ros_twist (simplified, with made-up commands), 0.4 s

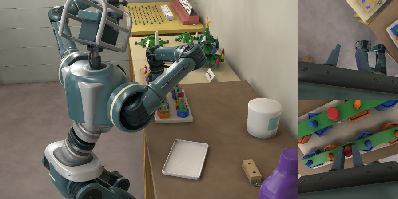R 389 55 66, 12 -10 -99, -64 -77 0, 20. L 379 443 283, -1 0 -100, 0 -100 0, 40. Base. Camera -617 -1249 862, 52 73 -45, 81 -59 -1

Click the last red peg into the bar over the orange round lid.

right_twist: {linear: {x: 0.000, y: -0.001, z: 0.000}, angular: {x: 0.01, y: -0.01, z: 0.00}}
right_gripper: {position: 0.033}
left_twist: {linear: {x: 0.000, y: 0.000, z: 0.000}, angular: {x: 0.00, y: 0.00, z: 0.00}}
left_gripper: {position: 0.040}
cmd_vel: {linear: {x: 0.000, y: 0.000}, angular: {z: 0.000}}
